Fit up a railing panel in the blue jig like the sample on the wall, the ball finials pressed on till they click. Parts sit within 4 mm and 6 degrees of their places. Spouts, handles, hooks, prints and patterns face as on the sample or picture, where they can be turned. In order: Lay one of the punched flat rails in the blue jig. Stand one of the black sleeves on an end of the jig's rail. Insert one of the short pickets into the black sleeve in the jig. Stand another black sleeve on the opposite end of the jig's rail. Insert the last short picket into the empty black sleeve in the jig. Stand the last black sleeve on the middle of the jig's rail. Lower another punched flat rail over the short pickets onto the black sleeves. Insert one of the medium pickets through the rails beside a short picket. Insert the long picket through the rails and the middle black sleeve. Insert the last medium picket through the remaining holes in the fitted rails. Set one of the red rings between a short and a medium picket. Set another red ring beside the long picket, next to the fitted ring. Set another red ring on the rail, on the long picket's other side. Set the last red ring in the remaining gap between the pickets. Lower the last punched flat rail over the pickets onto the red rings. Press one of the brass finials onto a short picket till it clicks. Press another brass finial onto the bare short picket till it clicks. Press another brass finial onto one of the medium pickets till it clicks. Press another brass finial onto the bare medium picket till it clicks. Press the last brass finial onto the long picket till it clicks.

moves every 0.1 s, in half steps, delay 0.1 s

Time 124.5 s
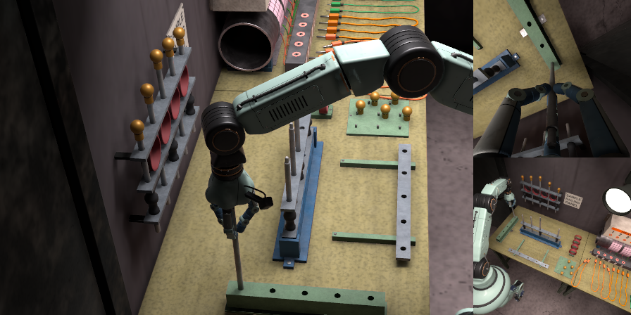C539 R469777537500600501406500465005t500490646i509504646m490505646e553694549

R500460500i470484476
R502436502
R504420511
R512432542
R521454576
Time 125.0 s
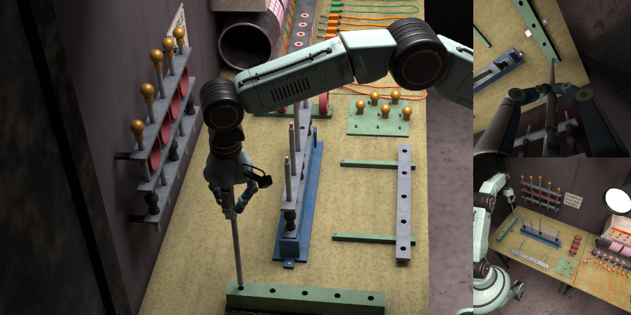C539 R470762541500600501406500465005t500490646i509504646m490505646e556689551

R528468595
R528470597
R526472595
R526472593500500498500
R528472595
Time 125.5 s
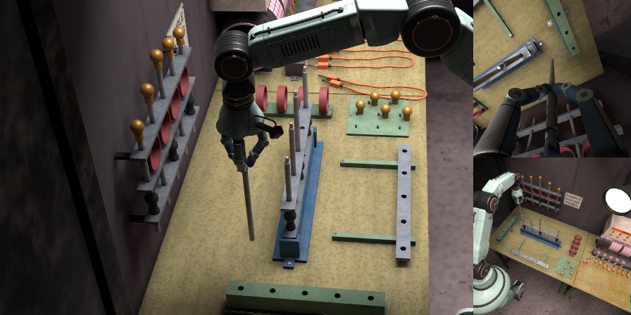C539 R478754569500600500406500465005t500490646i509505646m490505646e563679563

R528472595
R528472597
R528470597i470485476m531485476
R528472595
R526472593
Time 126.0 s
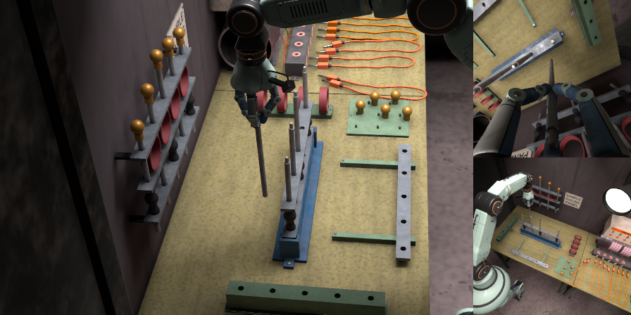C539 R485747593500600500406500465005t500490646i509505646m490506646e569675573

R528472595
R530472596
R534472592
R543472590
R552474583
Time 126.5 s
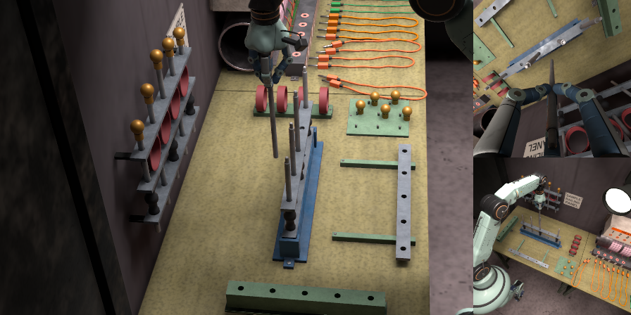C539 R495739621500600500406500465005t500490646i509505646m490506646e573674583

R556474573
R553476563
R545482551
R535494538
R524504526
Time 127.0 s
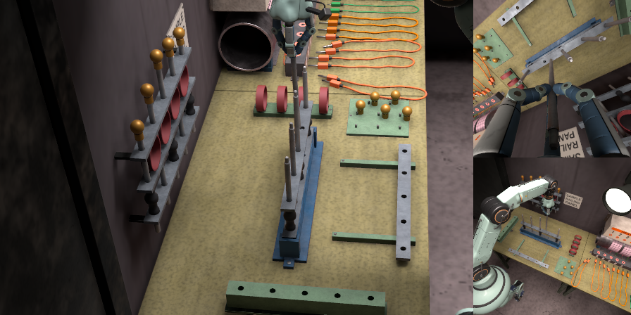C539 R507735635500600500406500465005t500490646i509505646m490506646e580671588

R512512514
R503514505
R502510502i469486476m531485476
R500504500
R500500500
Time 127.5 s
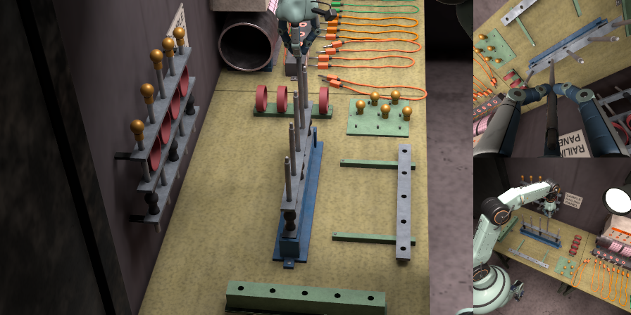C539 R509738637501600500406501465005t500490646i509505646m490506646e580671588

hold
hold
hold
hold
hold
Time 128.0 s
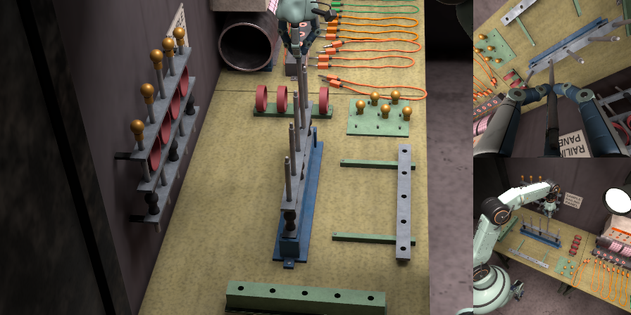C539 R509738637501600500406501465005t500490646i509505646m490506646e580671588

hold
R497504510
R493510519
R495514517
R498512510t500521487m531486476
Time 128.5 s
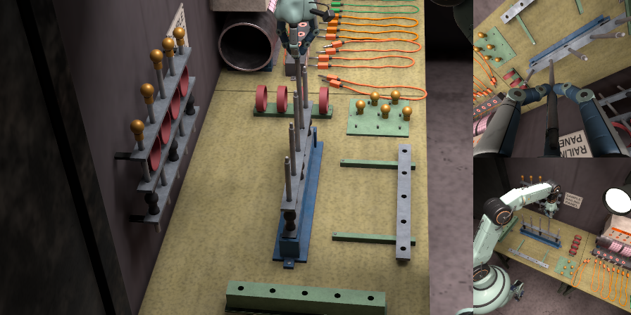C539 R508741640501600500406501465005t500490646i509505646m490506646e579673590

R500512502
R500512498
hold
R500510500
hold
hold
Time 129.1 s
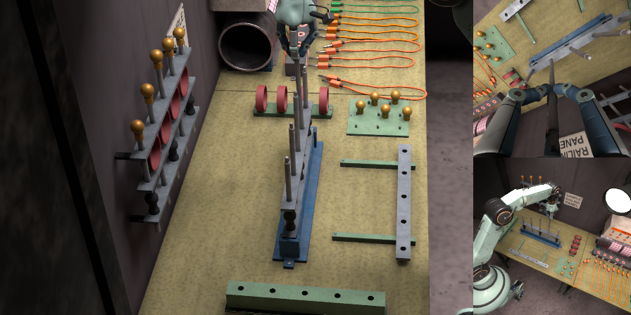C539 R508742640500600501406501465005t500490645i509505646m490506646e579673590

R500498500
R500486498
R499482492
R498484484
R496492483
R496496487
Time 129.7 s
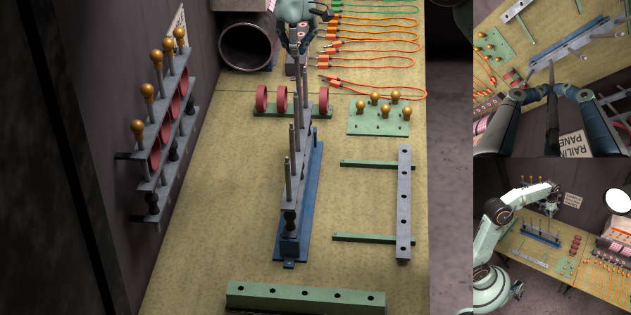C539 R507739638501600501406501465005t500490646i509505646m490506646e579672589

R499498492
R501498494
Rt500520488i469486476m532486476
hold
hold
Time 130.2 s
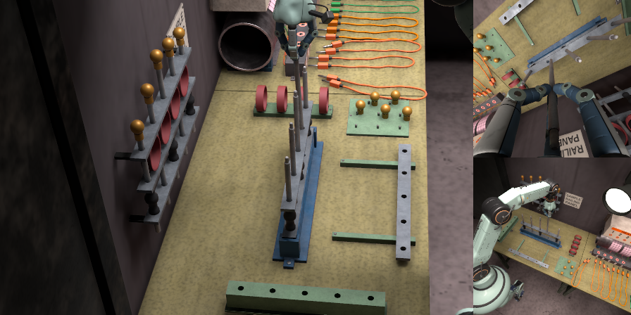C539 R507739636501600501406501465005t500490646i509505646m490506646e579672588

R500498500
hold
hold
hold
R502502514
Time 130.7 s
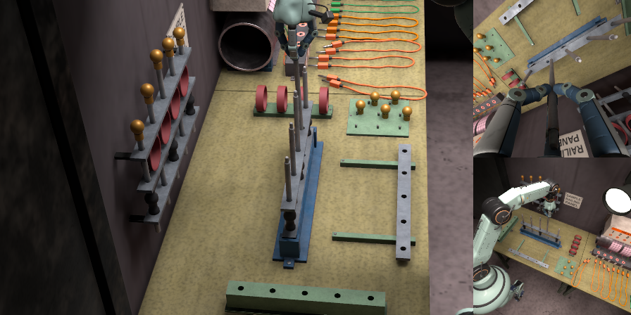C539 R507739636501600500406501465005t500490646i509505647m490506647e579672588

R504506527
R504510525
R502512512
R502512502
R500512500t500519488m532486475
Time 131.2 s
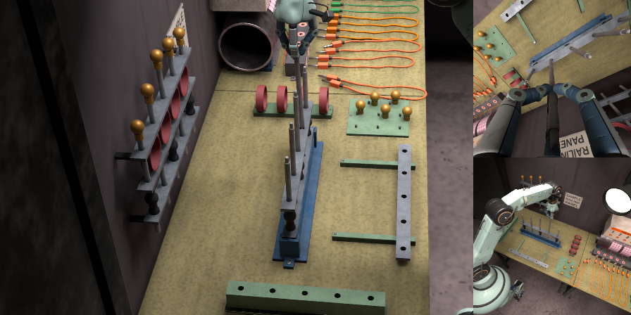C539 R507742641501600500406501465005t500490646i509506647m490506647e578673591

R500506500
hold
hold
R504514499500500502500
R506534499
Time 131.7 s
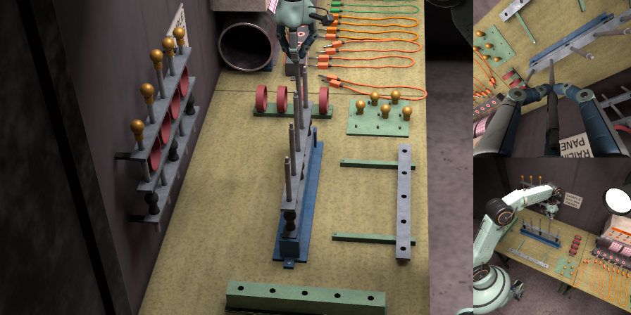C539 R507743641501600500406501465005t500490646i509506647m490506647e579673591

R508552501499500504500
R508562501501500504500
R506560499501500504500
R504554499500500502500
R502540500
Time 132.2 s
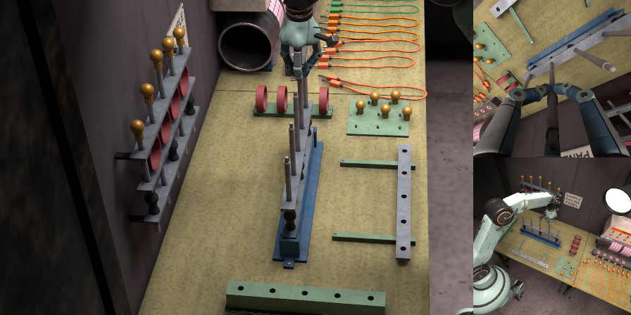C539 R509759641497600501406498465005t500490646i509506647m490506647e579673591

R500528500
R500518500
R500516500i468487475m533486474
R500510500
hold
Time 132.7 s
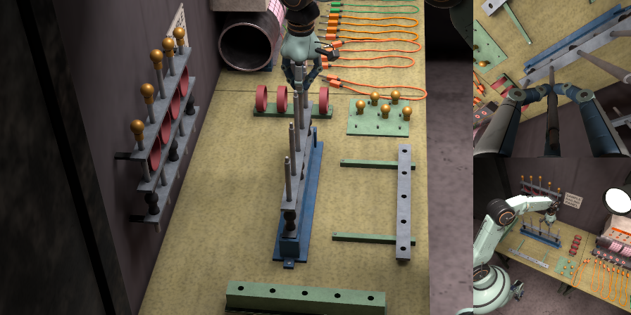C539 R509766641498600500406498465005t500490646i509506647m490506647e577675592

hold
hold
R500514500
R500530500
R500540500
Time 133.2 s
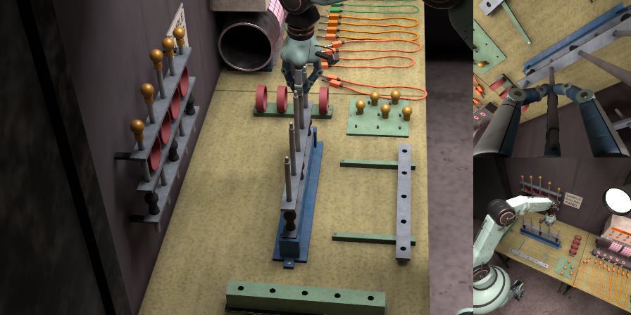C539 R509771641497600500406498465005t500490646i508506647m490506647e577676592

R500540498
R502532498t500518489
R502518500
R500506500
R500500500
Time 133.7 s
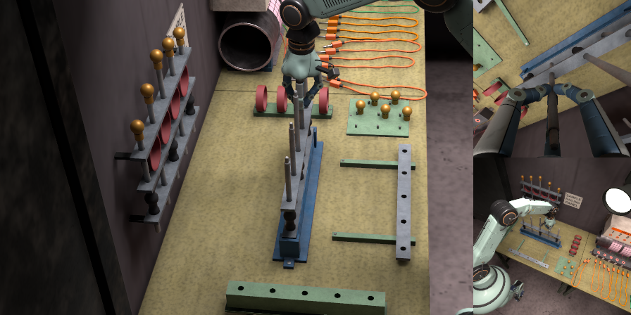C539 R509777641497600500406498465005t500490646i508506647m490506647e575677594

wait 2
R500502500t500509495i482493490m518492489
Rt500501500i499500500m501500500
Rt500498500i502501500m498501500
Rt500496500i503502500m497502500
Rt500489500i509505499m492505499
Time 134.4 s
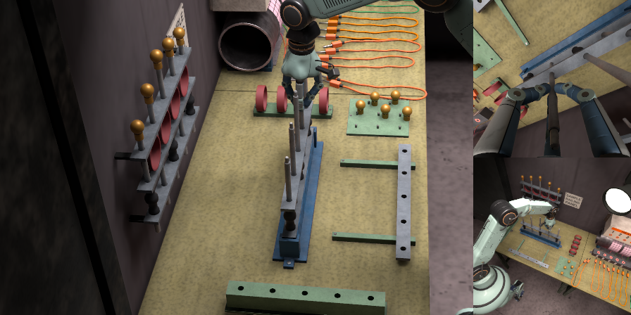C539 R510777641497600500406498465012t500486646i512508647m487508647e575677594

Rt500488500i512507499m490506499
Rt500492500i508504500m493504500
Rm497501500
hold
R500486500
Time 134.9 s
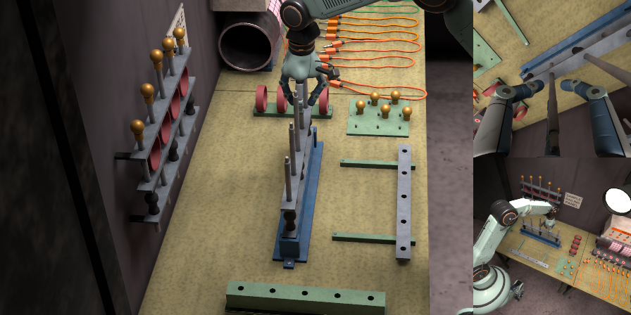C539 R510777641497600500406498465032t500476646i521512647m479512646e575678594

R500466500
R500440500
R500418500
R500408500
R500406500
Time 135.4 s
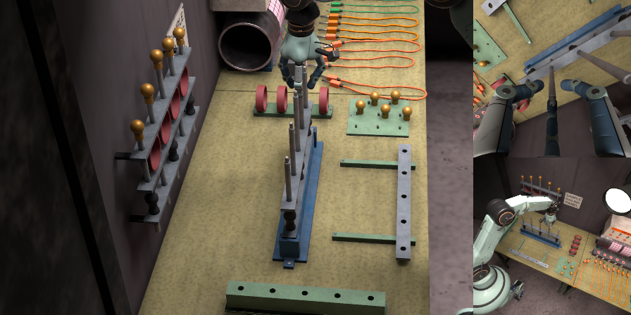C539 R509760641497600501406498465032t500476646i521512647m479512646e579673591

R500422500
R500444500
R500470500
hold
hold
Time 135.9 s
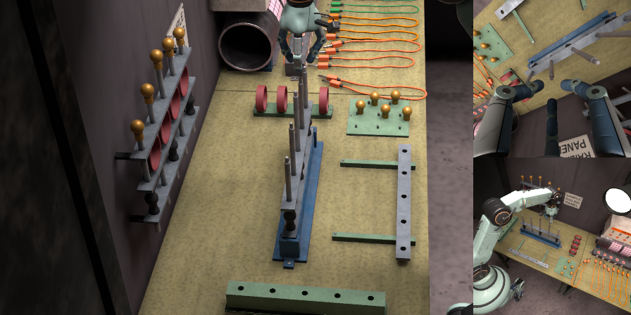C539 R509747641497600500406498465032t500476646i521512647m479512646e581671590

hold
hold
B497497500
B492490500
B485481500
B479475500
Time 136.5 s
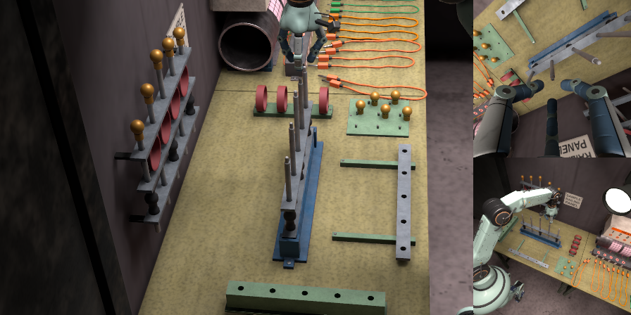C539 R513747644498600501406498465032t500476646i521512647m479512646e585671593

B476472500
B477471500
B479474500
B484480500
B490488500
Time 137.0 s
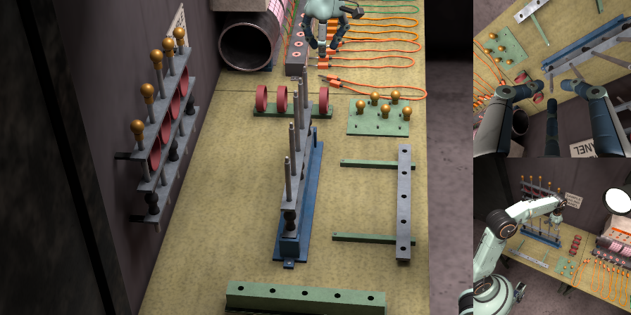C539 R526747656497600500406498465032t500476646i521512647m479512646e598671605

hold
hold
hold
hold
hold
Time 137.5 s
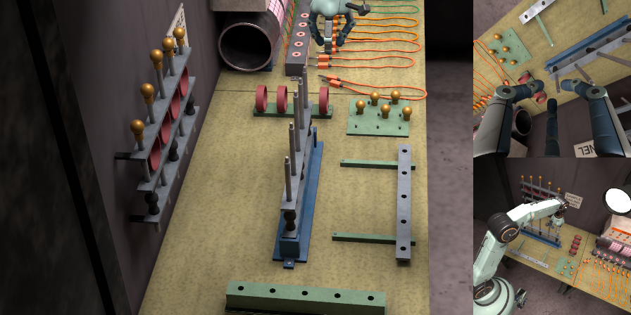C539 R528747657497600500406498465032t500476646i521512647m479512646e599671606

hold
hold
R501510506503502505500t500502500i498498500m502499500
R505522517507506509500t500505499i493495497m507496498
R510536526512510514500t500502501i498499500m502499501
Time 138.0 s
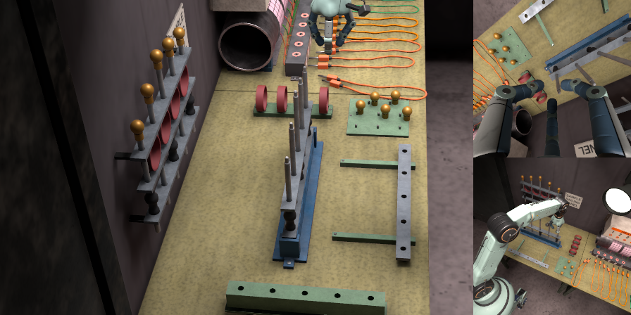C539 R528749659494600503406495467027t500479646i519510646m482511646e601670606

R513548534517514519500t500507498i490495496m509495496
R514552541519514523500t500499501i502501501m498501501
R516558543520514525500
R515560545522516526500
R515562545522516526500
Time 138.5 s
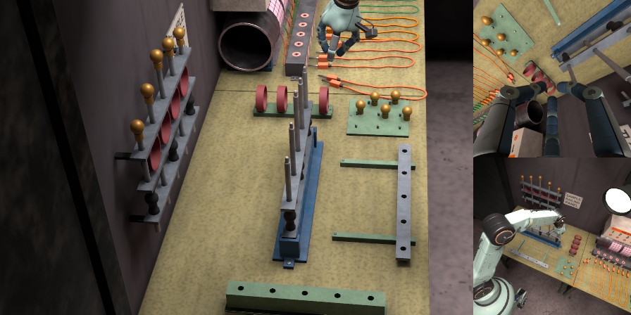C539 R531762669477595520405482476024t500480647i517510646m483510646e606666605

R515564547522514526500
R515564547522514526500
R513566547523514524500
R515566549525512524500
R515568549524512526500
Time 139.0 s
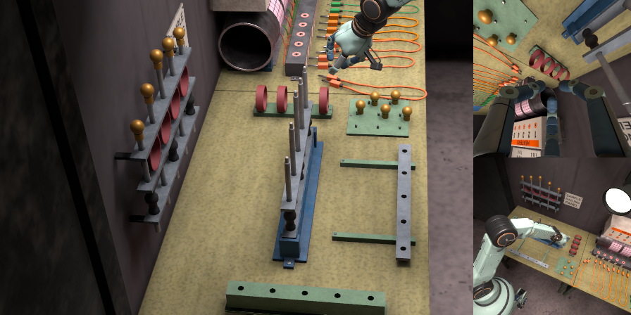C539 R535779682460581542408464483026t500479647i518510646m482511647e604670610

R515564547520512527500
R517560547514508530500
R512550538503502533500
R511542532493498533500
R508534526485494532500
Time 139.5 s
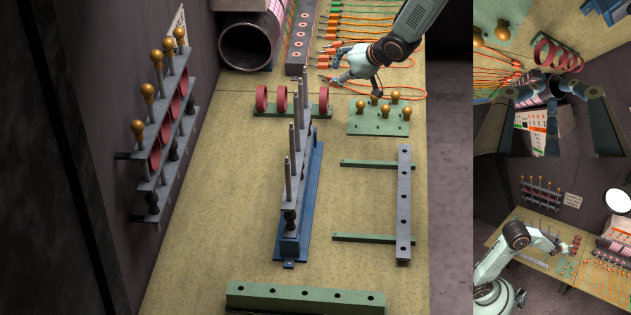C539 R538795695441562552422439485026t500479647i518510646m481511647e600681624

R509530524481492531500
R507528523477492529500
R507526521476492527500
R507524521476490525500
R507524521476488523500
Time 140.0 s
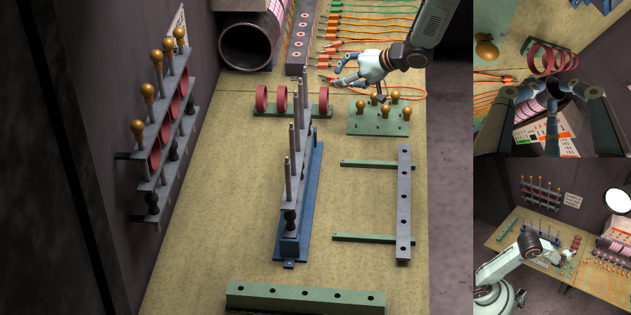C539 R539802700422553534442419495026t500479647i518510646m481511647e604692639

R507524519475488520500
R505520517477488517500
R502518514482490513500
R494516511487492508500
R487516508491494505500
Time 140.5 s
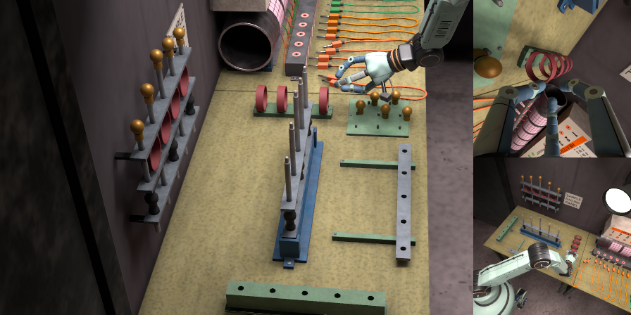C539 R540807703413547518454412506026t500479647i518510646m481511647e608704649

R485512506
R485510504500500502500
R490506502
R494504501
hold
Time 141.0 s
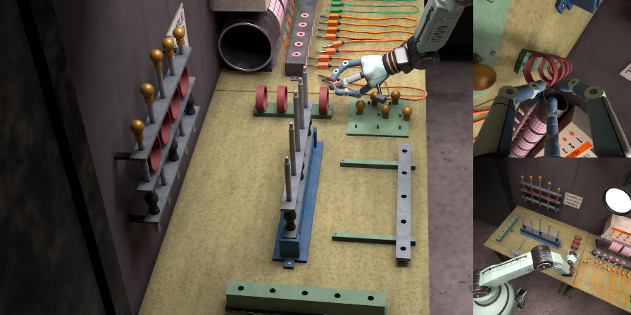C539 R536810704412545515455411508026t500479647i518510646m481511647e606708650

hold
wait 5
R498500500
hold
hold
hold
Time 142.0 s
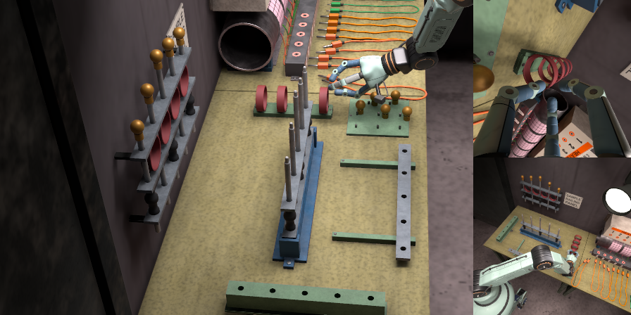C539 R536810704412545515455411508026t500479647i518510646m481511647e606708650

R488506502t500506500i496498500m504497500
R475510504
R469510505t500506500i496498500m505497500
R471510506t500506500i496498500m505498500
R481508503t500506500i496498500m505498500
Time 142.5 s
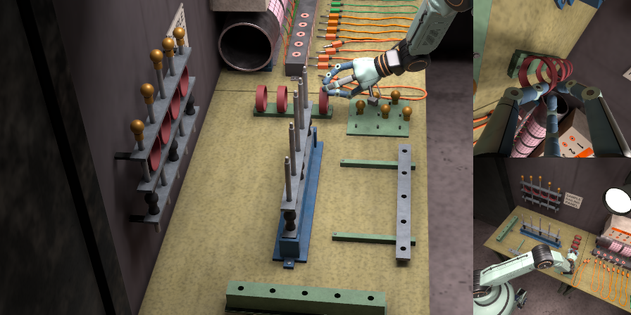C539 R530812705412545515455411508014t500486647i514508646m486508647e603712650

R490504502t500500499i496498500m505497500
R494500501i496498500m501499499
Rt500503499i498499499m503497498
Rt500508498i494496496m508495496
Rt500509498i494496496m508495496
